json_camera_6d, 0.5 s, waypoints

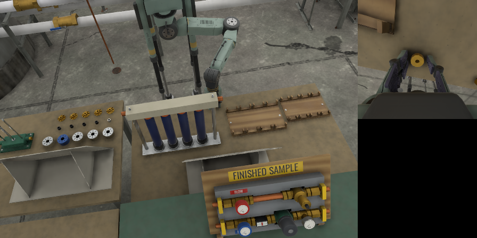R 206 -81 1672, 13 60 79, -93 35 -11, 46. Base. Camera 2007, -13 -59 -79
{"arm": {"position": [0.206, -0.081, 1.672], "rotation": [0.344, 0.722, -0.601, -0.929, 0.353, -0.108], "gripper": 0.046}, "base": [0.000, 0.000, 0.000]}

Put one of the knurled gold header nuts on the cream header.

{"arm": {"position": [0.206, -0.081, 1.672], "rotation": [0.345, 0.721, -0.601, -0.929, 0.354, -0.108], "gripper": 0.020}, "base": [0.000, 0.000, 0.000]}
